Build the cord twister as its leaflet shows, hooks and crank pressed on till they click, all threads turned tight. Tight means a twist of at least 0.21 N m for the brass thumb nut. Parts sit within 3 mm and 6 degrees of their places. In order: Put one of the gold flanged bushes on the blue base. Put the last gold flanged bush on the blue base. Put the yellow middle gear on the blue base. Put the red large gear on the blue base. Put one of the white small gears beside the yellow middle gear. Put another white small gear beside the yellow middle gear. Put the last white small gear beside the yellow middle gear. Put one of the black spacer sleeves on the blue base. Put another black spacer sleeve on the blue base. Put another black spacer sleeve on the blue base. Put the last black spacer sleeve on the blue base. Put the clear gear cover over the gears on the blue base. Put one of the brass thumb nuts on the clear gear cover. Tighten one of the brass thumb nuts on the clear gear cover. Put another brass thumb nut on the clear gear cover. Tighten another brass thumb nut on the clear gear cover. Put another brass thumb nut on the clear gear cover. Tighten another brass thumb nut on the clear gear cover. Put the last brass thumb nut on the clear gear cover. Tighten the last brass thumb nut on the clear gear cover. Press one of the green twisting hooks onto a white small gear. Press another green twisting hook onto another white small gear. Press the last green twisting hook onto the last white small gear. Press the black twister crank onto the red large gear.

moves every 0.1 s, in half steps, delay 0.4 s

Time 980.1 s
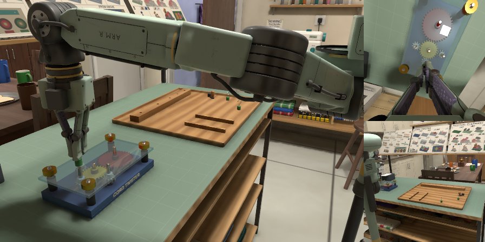C521 R445568381500600501599500485003e530519354

R500512500
R500510500
R500510500
R500500500
hold
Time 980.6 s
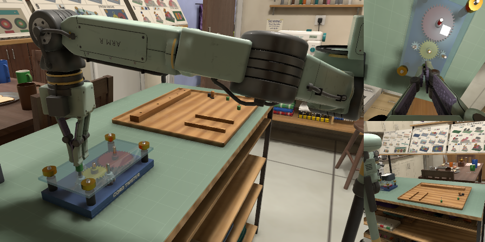C521 R445571381500600501599500485003e530521353

hold
hold
hold
hold
R498502499
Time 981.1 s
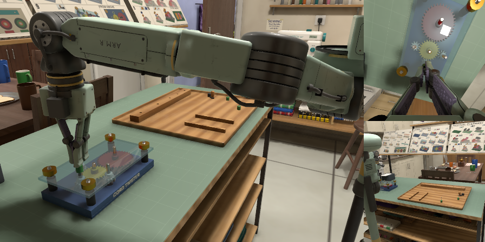C521 R445571381500600501599500485003e530521353

R498506499
R500508500
R500512500
R500516500
R498520499500500500500
R498524499
R498526499
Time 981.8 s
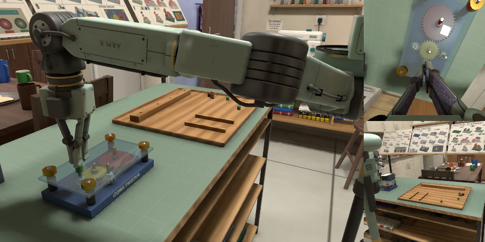C521 R445571381500600501599500485003e530521353

R497528500
R497504500
hold
hold
hold
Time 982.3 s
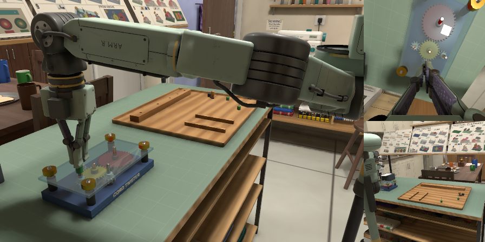C521 R445572381499600501599501485003e530521352

hold
hold
R499502502
R499500502
R499496502
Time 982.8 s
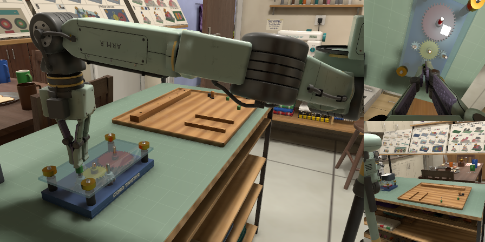C521 R445572381500600501599500485003e530521353

R499494502
R500500500
hold
hold
hold
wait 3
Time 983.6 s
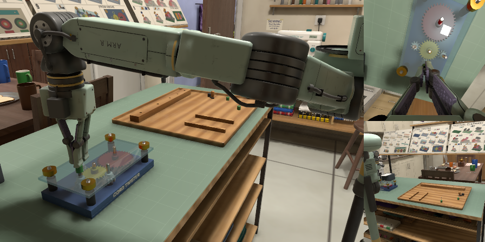C521 R445571381500600501599500485003e530521353

R499502502500500500510
R499502502500500500508
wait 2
R501496498
R500474500
R502450504500500500518
R513446523
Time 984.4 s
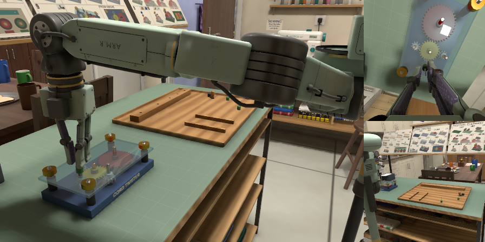C521 R445572381500600501599500485014e530521353

R527458546
R544478571
R553494589
R555502595
R558504598
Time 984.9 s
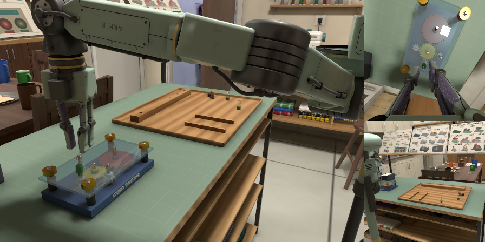C521 R448562386500600501599500485030e531516354

R558504598
R558504598
R560504599e479508517
R557502599e473514522
R555504595
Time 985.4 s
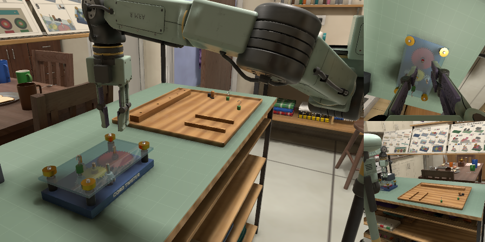C521 R462561411499600500599501485032e533512355

R558504598
R558504598e465504542
R559504601e456518547
R557504597e460508552
R556502594
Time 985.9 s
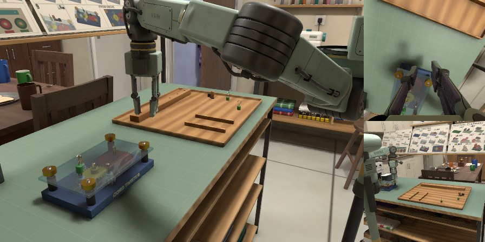C521 R478562437500600500599500485032e527511361

R557502597
R558504598e459514577
R558504598e459520580
R557504597e469504582
R557502597
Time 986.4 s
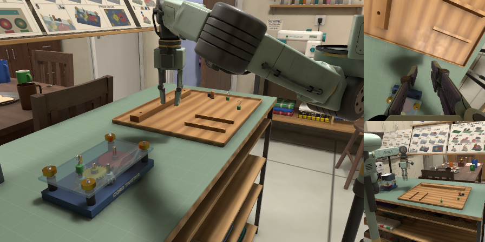C521 R494563463500600500599500485032e517511376

R558502598
R557504597e482508595
R558504598e481524604
R558504598e491516604
R557502597
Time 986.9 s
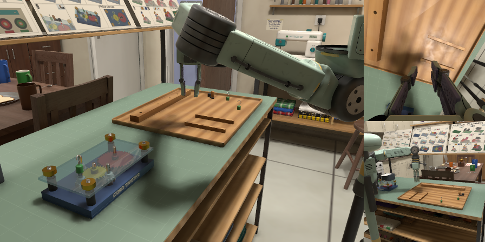C521 R509564489500600500599500485032e510512399

R558504598
R555504595500500500500
R558504598
R558502598
R557502597
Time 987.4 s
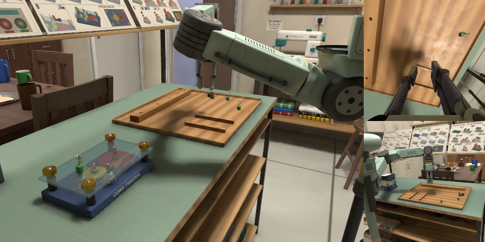C521 R525565515500600500599500485032e509514427

R557502597
R557504597
R554506594
R545516580
R535530562
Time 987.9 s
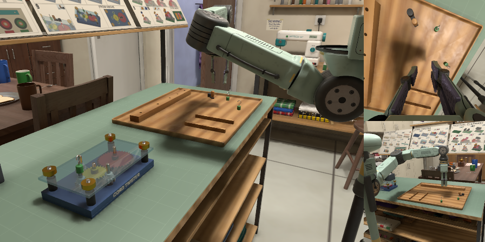C521 R540566542500600499599499485032e518514455

R519542535
R506546515
R498536503
R498522499
R498508499
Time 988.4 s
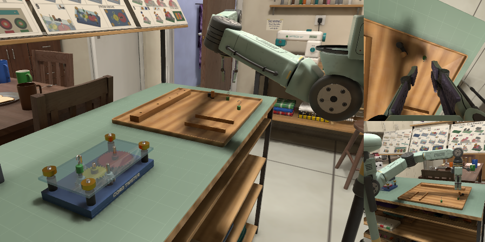C521 R552573560500600499599500485032e530519473

hold
hold
hold
hold
R500520500500502500492
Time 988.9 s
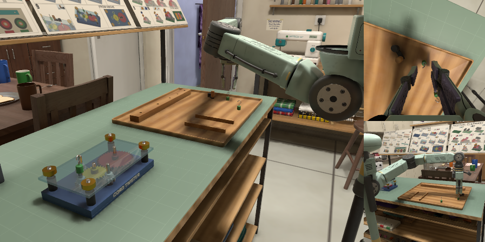C521 R551577561500600500599500485032e529522473

R498540499
R496548499
R497542500
R500534500
R500528500
R498520499
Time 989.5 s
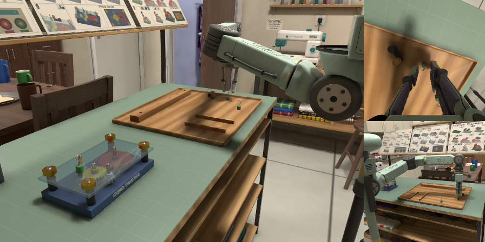C521 R551583561500600500599500484024e528525473

R498514499
R500508500
hold
hold
R500500500500500500483
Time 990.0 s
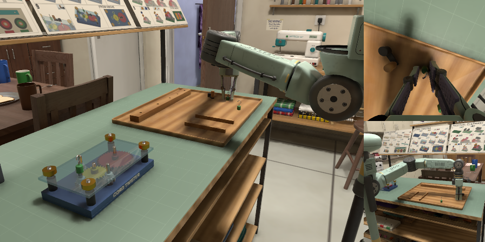C521 R551590560500600500599500484024e527528473

hold
hold
hold
hold
hold
hold
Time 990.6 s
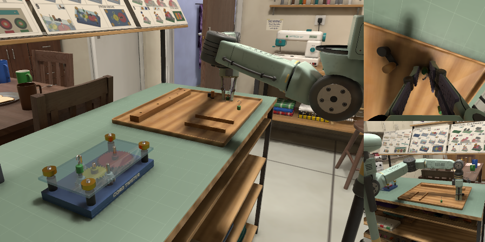C521 R551591560500600500599500484017e527528473

hold
R491478488500502500500
R482460474500504500500
R464462445500508500500
R447478421500512500500
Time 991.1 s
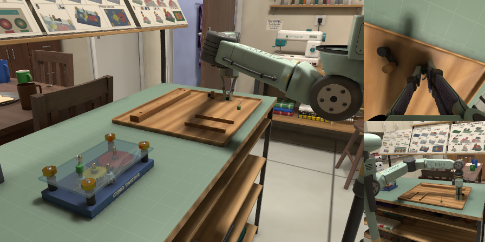C521 R551591560500600500599500484013e527528473

R438488410498512499500
R438490407498514499500
R440490408498514499500
R438490407498514499500
R436490406497514500500
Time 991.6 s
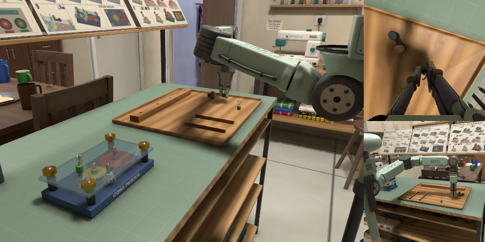C521 R542584547500600501597501477013e516523457

R437488408497512500500
R438490410498512499500
R438490407498514499500
R438490404498514499500
R440488408500514500500
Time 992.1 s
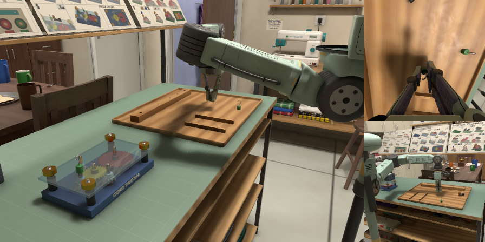C521 R526581522500600501594500465013e507521431

R437490408500514500500
R435490407497514500500
R438490407497514500500
R440488408500512500500
R440490408500512500500
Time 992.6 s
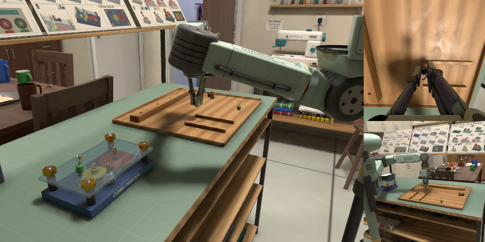C521 R509578498500600501589500453013e506522404

R438490410497514500500
R438490410497514500500
R437490408500512500500
R437490408500512500500
R438490410499514502500
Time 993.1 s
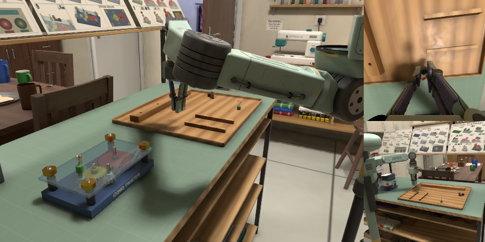C521 R491575470500600501581500442013e510524382

R438488407499514502500
R438488407500514500500
R440490408498512499500e527482468
R440490408497512500500e525478474
R438488407499514502500e520488477
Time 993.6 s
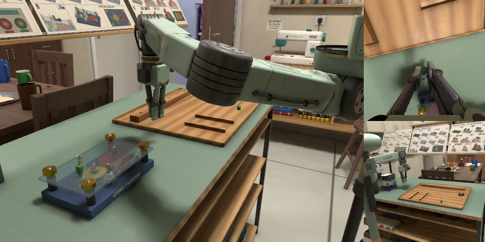C521 R474572446500600501573500432013e517526367

R437490408499514502500e511506483
R437490408499514502500e506506489
R437490408499514502500
R443490413499512502500
R445492420499510502500
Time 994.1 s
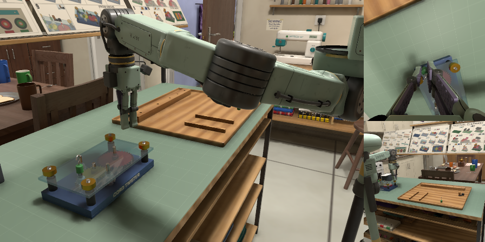C521 R459569423501600501565500424013e522525360

R456502436499510502500
R467514454499508502500
R483520477
R493518492
R498510499
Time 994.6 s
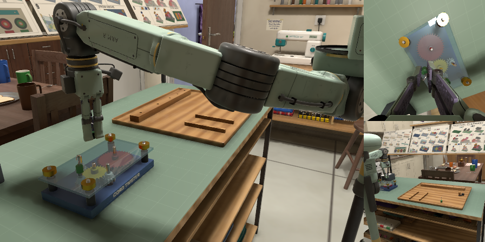C521 R443567400501600501556500417013e522526360

hold
hold
hold
hold
hold
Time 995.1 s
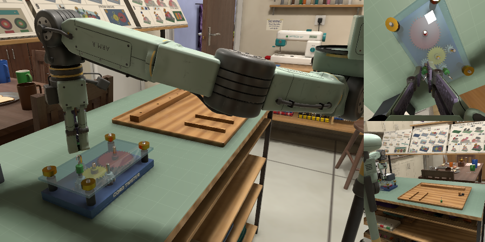C521 R440571395500600500554500416013e521527360

hold
R500502500
R503506500
R503510500
R503510500499500502500
R501510498
R500510500
R500512500
R500512500
R500510500
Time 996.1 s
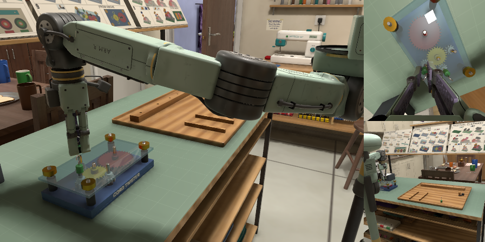C521 R441572395499600499554500416013e522528359

R500510500
R500510500
R500510500
R500510500
R500514500
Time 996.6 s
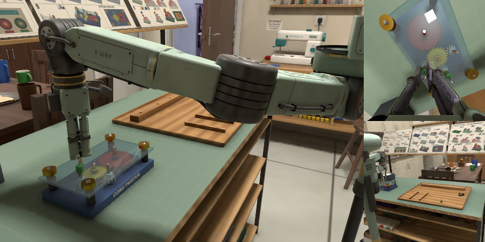C521 R441575395499600500554500416013e522530359

R500518500
R500522500
R500522500
hold
hold
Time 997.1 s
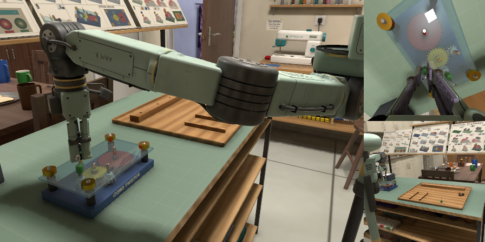C521 R441576395499600499554500416013e522530358

R500520500
R500516500
R500512500
R500508500
R500504500
R500500500
R500496500
R500492500
hold
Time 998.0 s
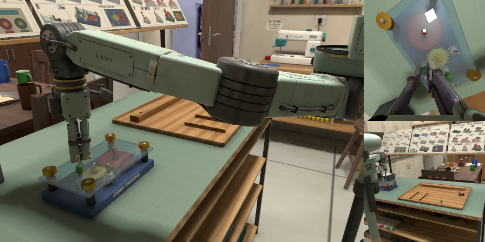C521 R441576395499600499554500416012e522530358

R500500500
hold
hold
hold
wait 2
R500502500
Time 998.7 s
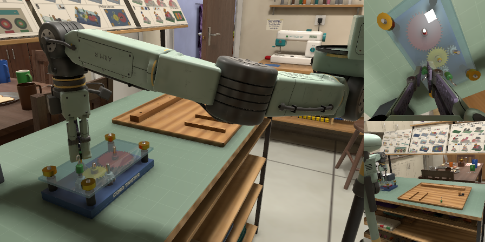C521 R441576395499600500554500416013e522530359

R500504500500500500512
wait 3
R500496500
R500474500
R502448501
R502432504
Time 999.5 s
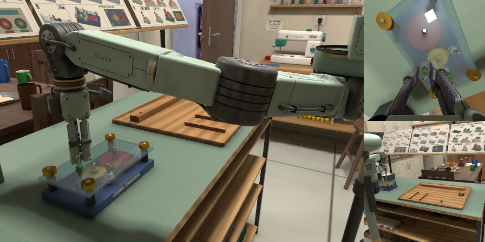C521 R441576395499600500554500416025e522530358

R509432512500500500507
R529452535500502500500
R553474559500504500500
R567494574500506500500
R573502582
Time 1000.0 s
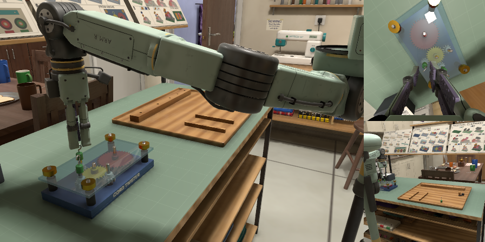C521 R441564396499600500554500416025e522524361

R574504584501504498500
R577504587501506498500
R575504586501506498500
R575504586501504498500
R577506587501504498500
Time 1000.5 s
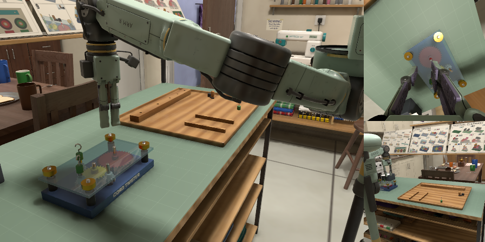C521 R458561415499600499551500414032e525521358

R579506588501506498500
R575504586
R576504589501504498500
R575506586501506498500
R575506586
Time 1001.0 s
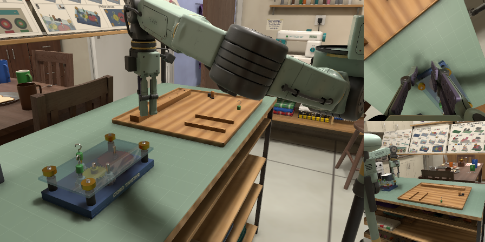C521 R479562438498600499547500412032e523519361

R577504587501504498500
R574504584501506498500
R575504586501506498500
R575504586501504498500
R575504583501504498500e475496579
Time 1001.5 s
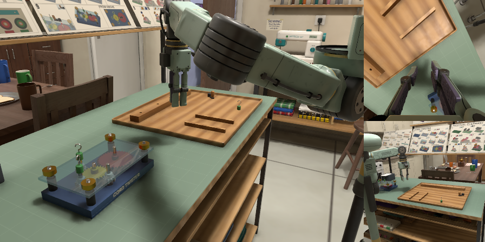C521 R499563461499600499543500410032e517515374

R575504586501506498500e470512588
R575504586501506498500e475508595
R574504584
R575504586501504498500
R575504586503506500500e492516605
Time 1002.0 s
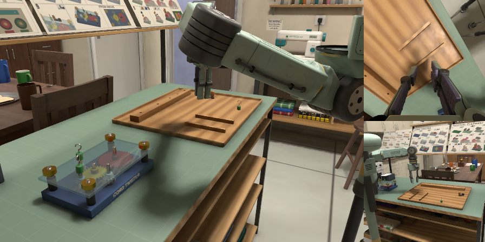C521 R519564484500600499539500408032e510513395

R574504584502506501500e497522609
R577506587
R575504586501504498500
R572504580501506498500
R560516569
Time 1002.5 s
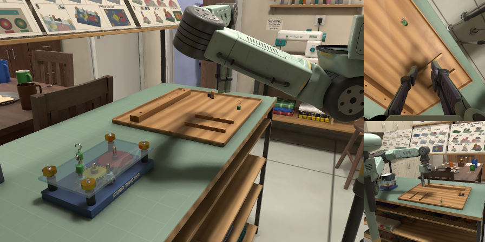C521 R539565506500600500535500406032e508514422

R549530555502504501500
R527542531503502500500
R509546512
R499536502
R498520499
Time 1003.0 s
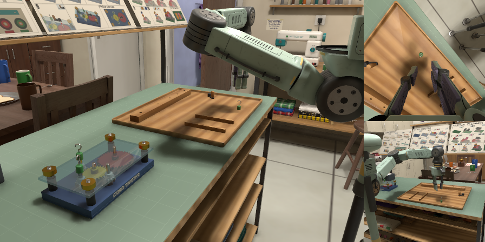C521 R557569526500600499531499405032e515514447

R500508500
hold
hold
hold
hold
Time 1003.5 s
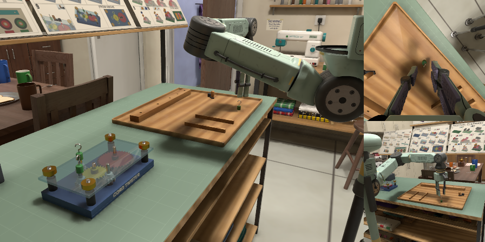C521 R558577528500600500531500405032e514518449

R500520500500500500492
R500540500
R500548500
R500542500
R500536500
R500528500
R500522500
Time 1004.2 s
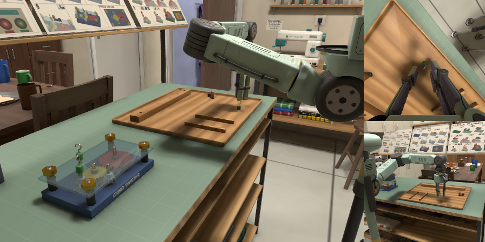C521 R558582528500600500531500405024e513521449

R500514500
R500506500
hold
R500500500500500500484
hold
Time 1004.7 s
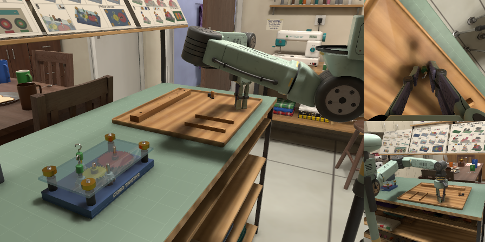C521 R558590528500600500531500405024e512524450

hold
hold
hold
hold
R500500500500500500494
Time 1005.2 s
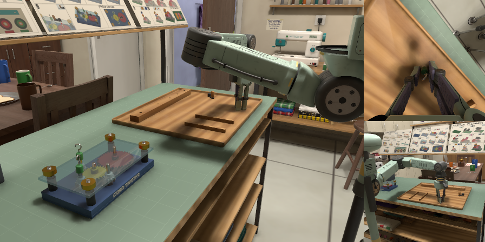C521 R558591528500600500531500405014e512524450

hold
hold
R493478490500494500500
R484460475500484500500
R466462449500466500500
R450478427500450500500
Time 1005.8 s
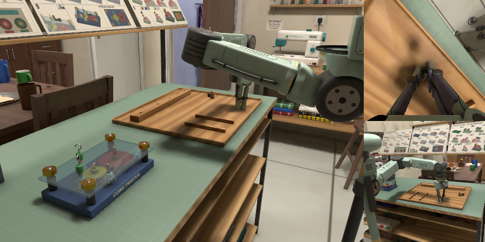C521 R558591528500600500531500405013e512524450

R442486418500444500500
R442488418498442499500
R442488418498442499500e486504403
R441490416497440500500e487516402
R441490416497442500500e497508402
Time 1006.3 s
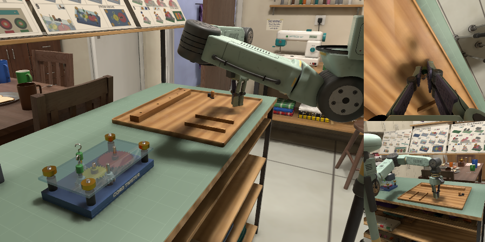C521 R548583513500600501561501421013e508518431

R441488416498442499500
R442488415498440499500
R442490415499440502500
R441490416499442502500
R440488414498440499500
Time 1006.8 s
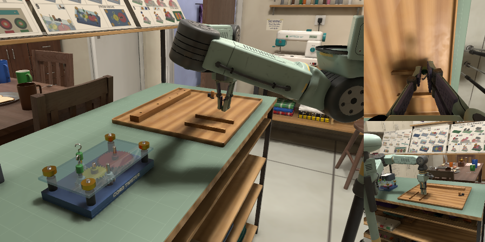C521 R534580493500600501591500459013e507518404

R439488415498440499500
R439488415499442502500
R442488418499444502500e534514426
R442488418500442500500e530530432
R439490415498440499500e536518437
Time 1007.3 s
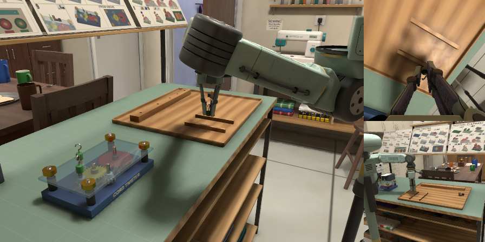C521 R518577470500600500599500513013e515515377

R442490418497442500500e541498446
R443490416497442500500
R442488418499442502500
R441488416499442502500
R441488416499442502500
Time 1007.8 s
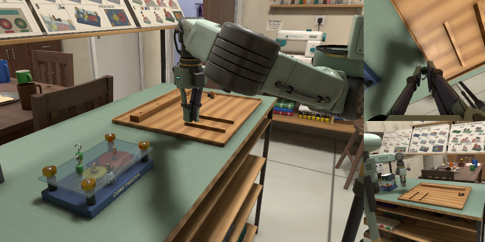C521 R502574448500600500578500563013e526519359

R441490416500442500500
R440490414500440500500
R442488415499442502500
R442488418497442500500
R441488416499442502500
